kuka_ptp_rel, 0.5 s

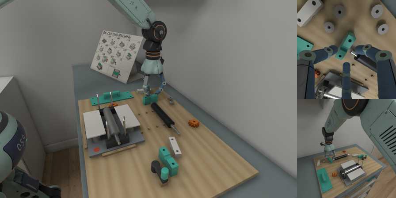R joints -6 46 78 -1 51 91, 591 66 923, 0 0 -100, 11 -99 0, 41, tips 0 -29 147, 25 14 146, -24 14 146. Torso joints 313. Base. Camera 308 -504 1237, 37 79 -49, 91 -41 3

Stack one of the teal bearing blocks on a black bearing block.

PTP_REL {A1 0.01, A2 1.57, A3 -0.11, A4 -0.02, A5 -1.47, A6 0.02}
GRIP(42.0)
